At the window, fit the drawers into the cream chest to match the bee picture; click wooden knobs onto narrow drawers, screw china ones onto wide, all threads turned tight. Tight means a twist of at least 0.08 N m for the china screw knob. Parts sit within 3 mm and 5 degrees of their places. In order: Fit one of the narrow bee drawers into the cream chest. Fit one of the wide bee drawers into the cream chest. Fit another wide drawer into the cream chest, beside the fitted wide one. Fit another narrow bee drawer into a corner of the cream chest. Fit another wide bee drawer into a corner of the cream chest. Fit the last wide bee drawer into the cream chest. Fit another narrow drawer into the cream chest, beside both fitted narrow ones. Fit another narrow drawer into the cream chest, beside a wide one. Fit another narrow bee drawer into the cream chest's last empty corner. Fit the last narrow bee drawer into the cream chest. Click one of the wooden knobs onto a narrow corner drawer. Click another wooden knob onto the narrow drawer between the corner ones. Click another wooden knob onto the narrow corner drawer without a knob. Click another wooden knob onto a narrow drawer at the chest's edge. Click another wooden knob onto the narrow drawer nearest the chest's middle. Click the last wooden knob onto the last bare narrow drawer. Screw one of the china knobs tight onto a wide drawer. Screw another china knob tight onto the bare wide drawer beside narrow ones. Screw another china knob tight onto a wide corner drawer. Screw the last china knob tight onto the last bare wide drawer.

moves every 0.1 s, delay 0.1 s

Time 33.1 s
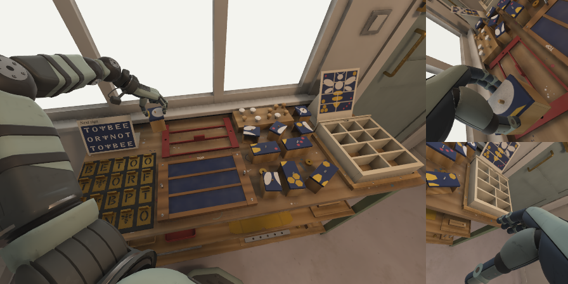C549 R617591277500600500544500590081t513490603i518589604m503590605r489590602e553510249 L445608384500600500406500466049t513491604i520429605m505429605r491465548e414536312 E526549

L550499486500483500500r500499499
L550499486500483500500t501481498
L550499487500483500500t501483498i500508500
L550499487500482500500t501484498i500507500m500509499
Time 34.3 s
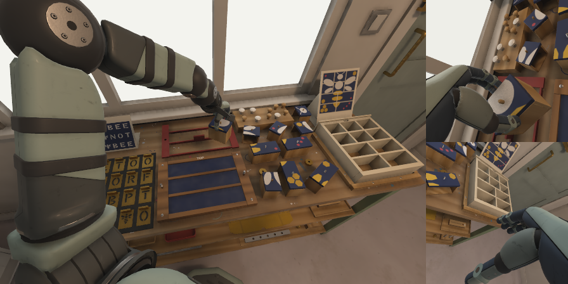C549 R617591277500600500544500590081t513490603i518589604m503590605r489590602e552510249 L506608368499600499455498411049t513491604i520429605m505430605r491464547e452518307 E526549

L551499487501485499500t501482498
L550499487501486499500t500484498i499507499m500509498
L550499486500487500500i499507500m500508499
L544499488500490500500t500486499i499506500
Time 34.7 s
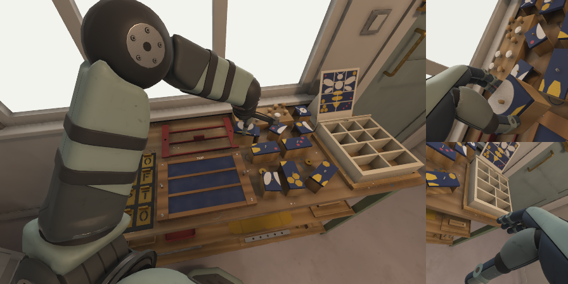C549 R617591277500600500544500590081t513490603i518589604m503590605r489590602e552510249 L527608363500600499475499403049t513491604i520429605m505430605r491464547e472520304 E526549

L535499490500493500500i500506500m500507499
L521499494500496500500t500487499
L508499497t500485498i500507499m500509498
Lt500483498i500508500
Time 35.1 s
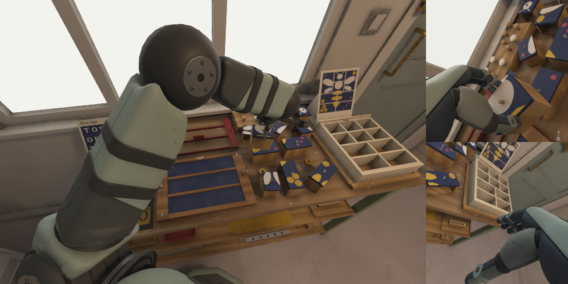C549 R616591277500600500544500590081t513490603i518589604m503590605r489590602e552510249 L540608360499600498484498401049t513491605i520429605m505430605r491464547e486525301 E526549

hold
hold
hold
hold
L498500500
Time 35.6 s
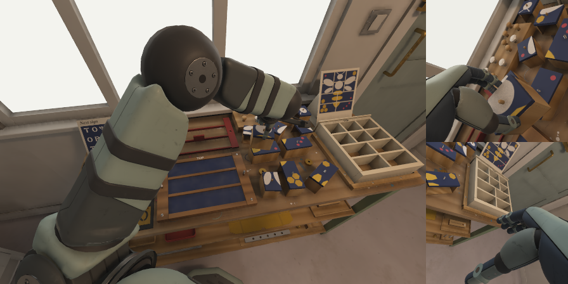C549 R617591277500600500544500590081t513490603i518589604m503590605r489590602e552510249 L540608360499600498484498401049t513491605i520430606m505430605r491464547e486525300 E526549

L497500501
hold
hold
L499499499
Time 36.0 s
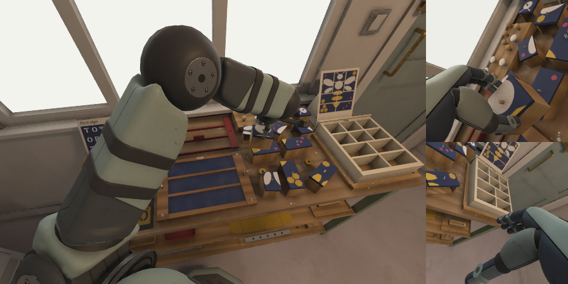C549 R617591277500600500544500590081t513490603i518589604m503590605r489590602e552510249 L540608360499600498484498401049t513491605i520430606m505430605r491464547e486525301 E526549

hold
B501497501
B503492503
B506485505
Lt501482498 B509478507
B512471509
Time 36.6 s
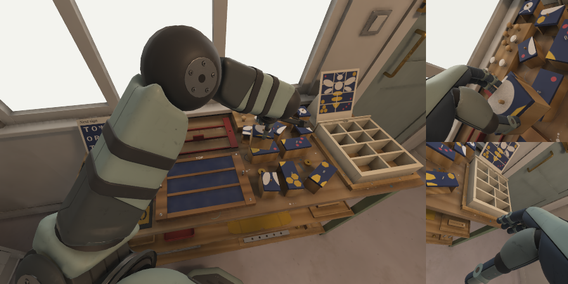C549 R617591277500600500544500590081t513490603i518589604m503590605r489590602e553510249 L540608360500600498484498401049t513491605i520430606m505430605r491464547e487525301 E526549

B514465511
B516460513
B518455515
B521450517
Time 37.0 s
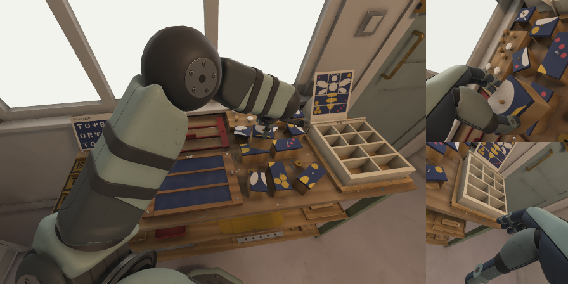C549 R617591277500600500544500590081t513490603i518589604m503590605r489590602e555510249 L540608360499600498484498401049t513491605i520430606m505430605r491464547e489525301 E526549

B523445518
B525441519
B526437520
B527435521
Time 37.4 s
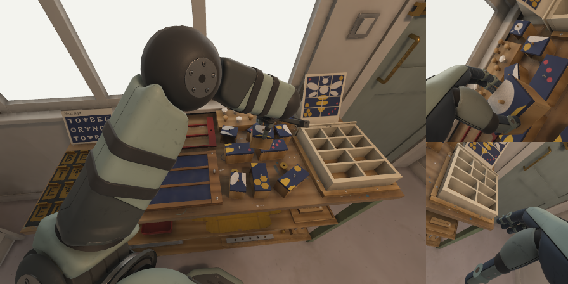C549 R617591278500600500544500590081t513490603i518589604m503590605r489590602e553510249 L540608360499600498484498401049t513491605i520430606m505430605r491464547e487525301 E526549

B528433522
B529432523
B529431523
B529430523
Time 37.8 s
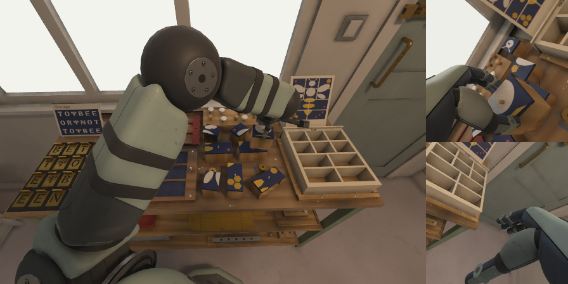C549 R617591278500600500544500590081t513490603i518589604m503590605r489590602e552510249 L540608360499600498484498401049t513491605i520430606m505430605r491464547e486525301 E526549

B529431522
B529431522
B528434522
B527436522
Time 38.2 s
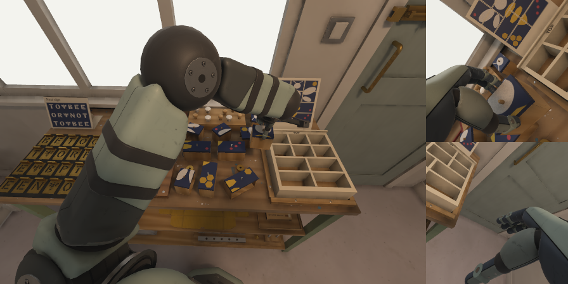C549 R617591277500600500544500590081t513490603i518589604m503590605r489590602e552510249 L540608360499600498484498401049t513491605i520430606m505430605r491464547e486525301 E526549

B525439520
Lt502482497i499508499 B524442519
B522446518
B520451516
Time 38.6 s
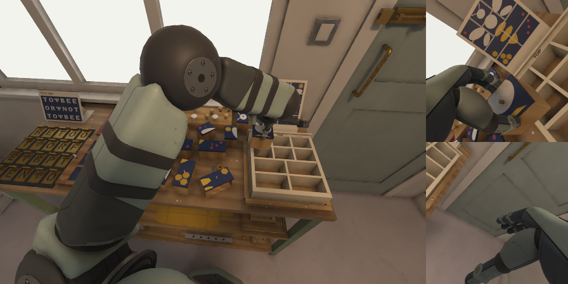C549 R616591277500600500544500590081t513490603i518589604m503590605r489590602e552510249 L540608360499600498484498401049t513491605i520430606m505430605r491464547e486525301 E526549

B518456514
Lt501485499i499507500m500508499 B516461512
Lt500486499 B513467511
Lt500487499i499506500m500507499 B510474509
